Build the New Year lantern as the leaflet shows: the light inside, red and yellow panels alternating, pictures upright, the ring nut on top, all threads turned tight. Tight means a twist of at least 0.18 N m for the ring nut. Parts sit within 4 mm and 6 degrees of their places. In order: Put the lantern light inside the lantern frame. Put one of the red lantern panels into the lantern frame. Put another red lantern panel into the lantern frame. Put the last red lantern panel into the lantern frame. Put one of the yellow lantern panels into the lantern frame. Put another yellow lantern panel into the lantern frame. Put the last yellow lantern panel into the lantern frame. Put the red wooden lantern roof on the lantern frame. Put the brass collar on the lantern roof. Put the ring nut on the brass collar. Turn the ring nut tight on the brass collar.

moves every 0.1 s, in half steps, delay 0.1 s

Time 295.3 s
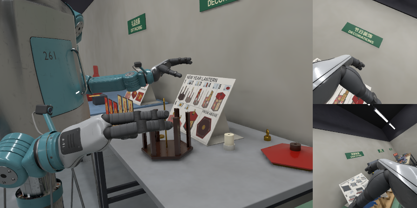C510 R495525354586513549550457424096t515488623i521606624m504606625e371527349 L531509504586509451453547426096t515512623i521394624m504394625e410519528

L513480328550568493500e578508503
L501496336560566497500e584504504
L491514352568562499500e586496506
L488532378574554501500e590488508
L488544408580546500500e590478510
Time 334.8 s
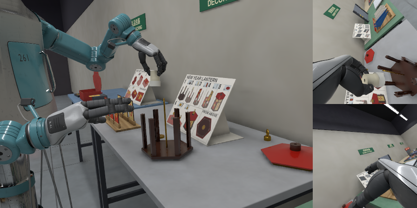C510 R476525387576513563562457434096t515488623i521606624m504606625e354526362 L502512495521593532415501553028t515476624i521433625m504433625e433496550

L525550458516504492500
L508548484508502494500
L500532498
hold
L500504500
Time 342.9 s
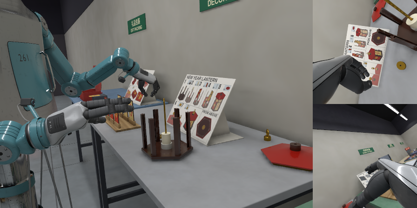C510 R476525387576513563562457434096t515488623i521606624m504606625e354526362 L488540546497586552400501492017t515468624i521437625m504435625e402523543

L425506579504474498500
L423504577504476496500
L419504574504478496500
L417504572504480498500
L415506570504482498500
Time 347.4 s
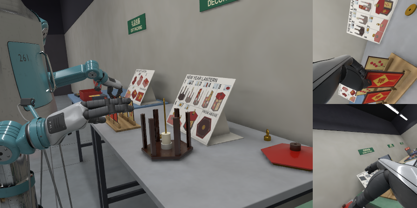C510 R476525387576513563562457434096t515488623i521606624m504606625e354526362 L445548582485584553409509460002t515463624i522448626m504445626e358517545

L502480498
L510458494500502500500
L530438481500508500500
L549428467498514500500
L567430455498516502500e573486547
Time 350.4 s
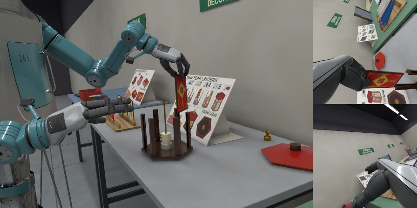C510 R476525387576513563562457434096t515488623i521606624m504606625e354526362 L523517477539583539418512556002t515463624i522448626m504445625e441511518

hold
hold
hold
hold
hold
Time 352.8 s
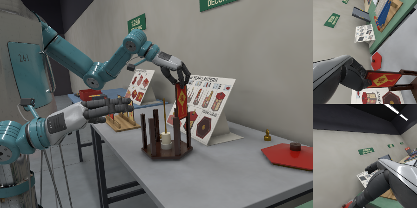C510 R476525387576513563562457434096t515488623i521606624m504606625e354526362 L523524477537585538418511556002t515463624i522448626m504445625e438514518

L500570500
L500572500
L500572500
L498570498
L498562500
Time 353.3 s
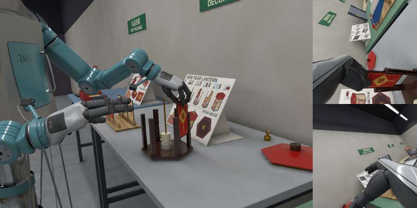C510 R476525387576513563562457434096t515488623i521606624m504606625e354526362 L523544477537585538418511556002t515463624i522448626m504445625e431520518

L500550500
L500536500
L500526500m501500500
L500514500t500499500i500501500m501500500
Lt500501500i500499500m500499500
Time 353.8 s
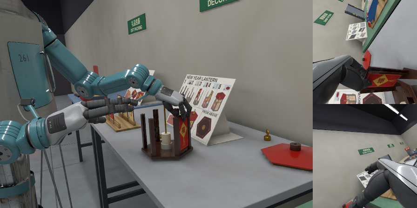C510 R476525387576513563562457434096t515488623i521606624m504606625e354526362 L523554477537585538418511556002t515463624i522448626m504445625e429522517

Lt500502500i500499500m499499500
Lt500502500i500498500m499498500
Lt500502500i500493501m500497500
Lt500506500i500489501m500494500
Lt500507500i500482499m500493500
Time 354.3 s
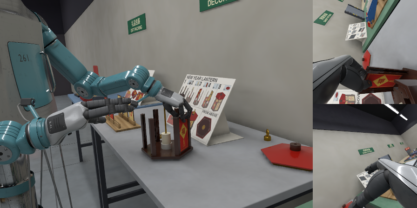C510 R476525387576513563562457434096t515488623i521606624m504606625e354526362 L523554476538585538418511556005t515466625i521448626m504443625e429522517

L500500500t500505500i500486500m500494500
Lt500501500
Li500500499
hold
hold
hold
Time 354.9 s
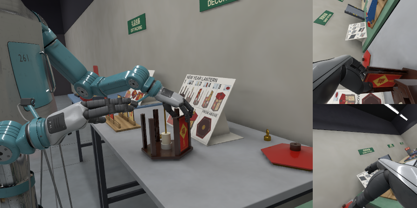C510 R476525387576513563562457434096t515488623i521606624m504606625e354526362 L523554476537585538418511556020t515471625i521435626m504436625e429522517

L500480500
L500456504t500501500m500499500
L496432520500496500500
L491422540500492500500
L481426564500484500500e503482542
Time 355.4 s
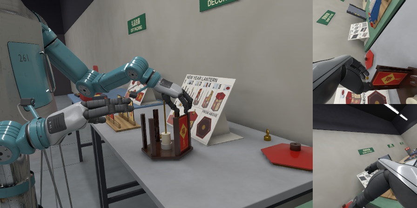C510 R476525387576513563562457434096t515488623i521606624m504606625e354526362 L522542480537585539417511554021t515471625i521436626m504435625e431520520

L474440585500478502500
L464454595500474502500
L458466597500474502500
L452474597500474502500
L448482599502472504500
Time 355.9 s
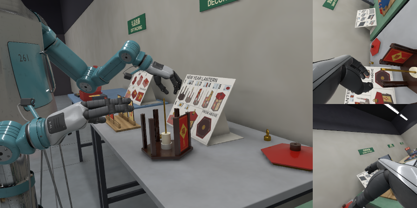C510 R476525387576513563562457434096t515488623i521606624m504606625e354526362 L514531502528585545408511538021t515472625i521436626m504435625e427518531

L446488599502472504500
L444492597502472502500
L442494595502474502500
L440498595502474502500
L438502593502474502500
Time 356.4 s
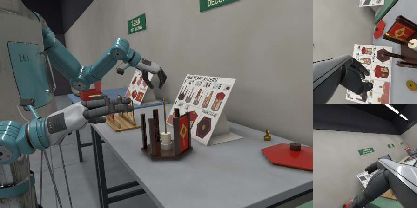C510 R476525387576513563562457434096t515488623i521606624m504606625e354526362 L499528527515585550402509515021t515472625i521436626m504435625e415517544

L438504591502474502500
L436506591502474502500
L434508591502474502500
L434512589502474502500
L434514587502476502500
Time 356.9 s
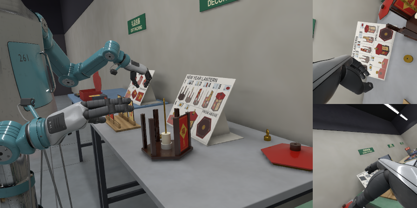C510 R476525387576513563562457434096t515488623i521606624m504606625e354526362 L482530552502585553401508492021t515472625i521436626m504435625e397513556

L432516587504478502500
L430516587504480502500
L430518585504480500500
L428522583502482500500
L428524583502484500500
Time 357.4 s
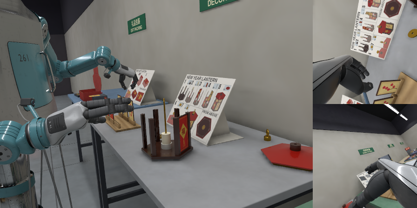C510 R476525387576513563562457434096t515488623i521606624m504606625e354526362 L463534575492583555404508474021t515472625i521436626m504435625e377507561

L426526583502486502500
L425528579504486500500e432492479
L425530579504486500500
L425532575504490500500
L429534569502492500500
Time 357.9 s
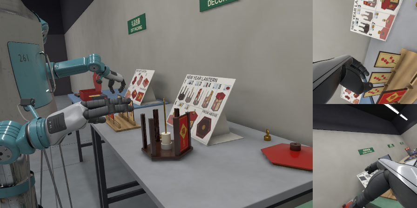C510 R476525387576513563562457434096t515488623i521606624m504606625e354526362 L444541596485583555408508462021t515472625i521436626m504435625e358505557

L445534553
L465528535
L482518516502498500500
hold
hold
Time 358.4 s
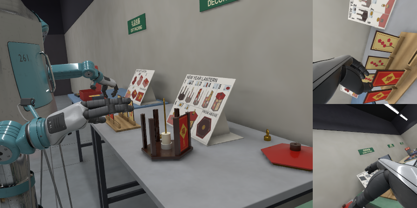C510 R476525387576513563562457434096t515488623i521606624m504606625e354526362 L434548606484582555409509459021t515472625i521436626m504435625e349505552

hold
L500500500
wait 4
L500516500t500498500i500502500m500502500
L502532502t500496499i500503499m500501500
L502540502498500500500t500497500i500503500m500502500
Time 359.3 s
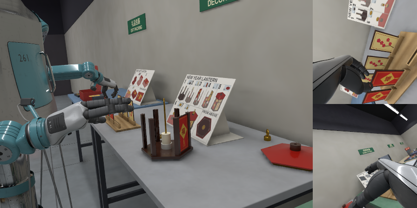C510 R476525387576513563562457434096t515488623i521606624m504606625e354526362 L434550606483582555409509459020t515471625i521436626m504436625e350505551

L502538500m501500500
L500524500t500498500i500502500
L500508500t500499500i500501500
Lt500497499i500503499m500501500
Lt500498500i500502500m499502500
Lt500496500i500505500m499504500
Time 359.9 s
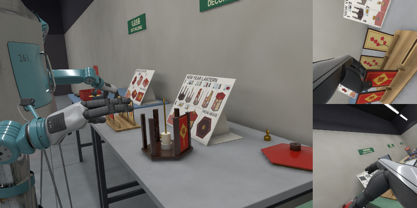C510 R476525387576513563562457434096t515488623i521606624m504606625e354526362 L434556607484582554409509459013t515467624i521440625m505437625e351508550

Lm500505500
Lt500496500i500505500m500505500
Lt500496500i500505500m500505500
Lt500496500i500505500m500505500
Lt500501500i500501500m500505500
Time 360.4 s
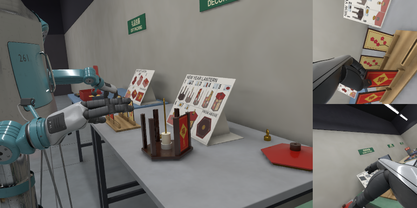C510 R476525387576513563562457434096t515488623i521606624m504606625e354526362 L434556606484582554409509459003t515462624i521446626m504443625e351508550

Lm500505500
Lt500496499i500504499m500500499
Lt500494499i500505499
L500498500m500498500
L500484500
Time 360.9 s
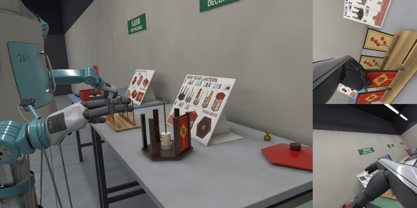C510 R476525387576513563562457434096t515488623i521606624m504606625e354526362 L434556606484582554409509459001t515463625i522447626m504445625e351508550

L500470500m500501500
L500462500
L500462500
L500476502
L500492500
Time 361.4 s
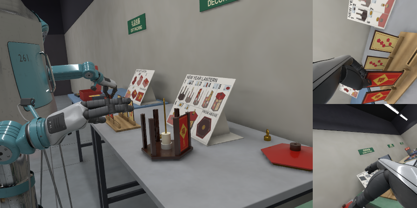C510 R476525387576513563562457434096t515488623i521606624m504606625e354526362 L434548606484582554409509459001t515463625i522448626m504445625e350505552

hold
hold
L506482492e502492508
L516466480500496500500e508492512
L539464453500492500500e530506515
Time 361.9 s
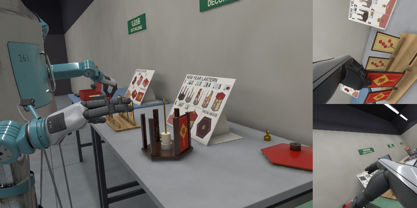C510 R476525387576513563562457434096t515488623i521606624m504606625e354527362 L435546605483582554409509459001t515463625i522448626m504445625e350505552

L559470429502490500500
L570474415
L572478411
L572480413500504502500
L572478413500512502500t502495499
